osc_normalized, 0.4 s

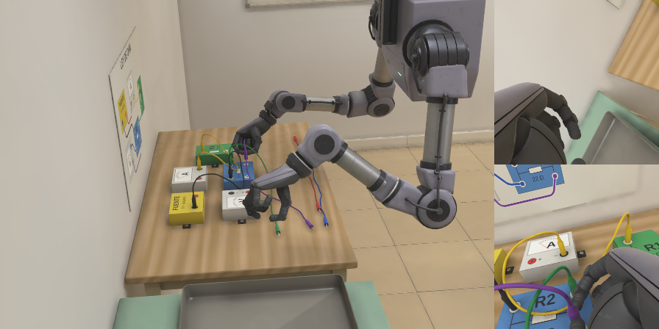R 485 -301 72, 17 67 -72, 91 -38 -15, 0, tips 14 35 108, 22 55 110, 5 45 62, -12 43 55, -28 40 51. L 460 362 205, 21 38 -90, -96 24 -12, 10, tips 15 -29 108, 22 -64 109, 5 -44 74, -11 -40 66, -27 -38 59. Base. Camera 505 1578 918, -1 -91 -42, -100 4 -6

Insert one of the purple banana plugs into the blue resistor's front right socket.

[0.002, 0.000, -0.042, 0.000, 0.000, 0.000, 1.00, -0.003, 0.010, -0.007, -0.006, -0.007, -0.008, 0.000, 0.000, 0.000, 0.000, 0.000, 0.000, 0.000, 0.000, 0.000, 0.000, 0.000, 0.000, 0.000, 0.000, 0.000, 0.78, 0.000, 0.000, 0.000, 0.000, 0.000, 0.000, 0.000, 0.000, 0.000, 0.000, 0.000, 0.000, 0.000, 0.000, 0.000, 0.000, 0.000, 0.000]
